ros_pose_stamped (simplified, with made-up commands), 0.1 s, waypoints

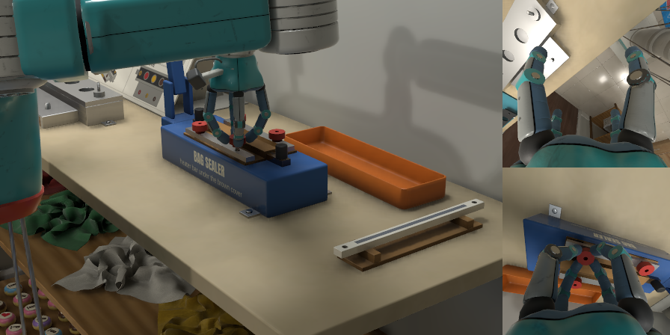R 455 -144 96, -1 1 -100, 54 84 0, 20, tips 0 -18 123, 16 0 123, 0 16 123, -17 0 122. L 340 336 191, 0 0 -100, 0 -100 0, 126, tips 0 73 123, 73 0 123, 0 -73 123, -73 0 123. Camera -275 -1090 495, 58 73 -35, 78 -63 -2
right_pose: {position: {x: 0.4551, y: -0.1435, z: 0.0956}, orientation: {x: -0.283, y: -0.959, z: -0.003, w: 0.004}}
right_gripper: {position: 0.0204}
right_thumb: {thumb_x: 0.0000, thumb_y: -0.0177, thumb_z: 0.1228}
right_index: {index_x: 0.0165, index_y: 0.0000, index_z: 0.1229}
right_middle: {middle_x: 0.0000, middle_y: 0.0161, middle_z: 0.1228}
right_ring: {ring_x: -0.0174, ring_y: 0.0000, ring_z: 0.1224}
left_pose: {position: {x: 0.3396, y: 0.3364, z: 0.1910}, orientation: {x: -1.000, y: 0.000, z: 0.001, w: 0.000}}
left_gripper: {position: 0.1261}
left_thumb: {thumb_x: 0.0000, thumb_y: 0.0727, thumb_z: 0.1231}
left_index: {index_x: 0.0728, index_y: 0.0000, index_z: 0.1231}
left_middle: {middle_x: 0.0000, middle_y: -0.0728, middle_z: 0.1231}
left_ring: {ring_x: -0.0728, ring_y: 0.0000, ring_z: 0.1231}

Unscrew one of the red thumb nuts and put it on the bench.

right_pose: {position: {x: 0.4540, y: -0.1485, z: 0.1093}, orientation: {x: -0.359, y: -0.933, z: -0.003, w: 0.005}}
right_gripper: {position: 0.0059}
right_thumb: {thumb_x: 0.0000, thumb_y: -0.0113, thumb_z: 0.1193}
right_index: {index_x: 0.0075, index_y: -0.0010, index_z: 0.1189}
right_middle: {middle_x: 0.0010, middle_y: 0.0071, middle_z: 0.1183}
right_ring: {ring_x: -0.0104, ring_y: -0.0010, ring_z: 0.1194}
left_pose: {position: {x: 0.3396, y: 0.3363, z: 0.1911}, orientation: {x: -1.000, y: 0.000, z: 0.001, w: 0.000}}
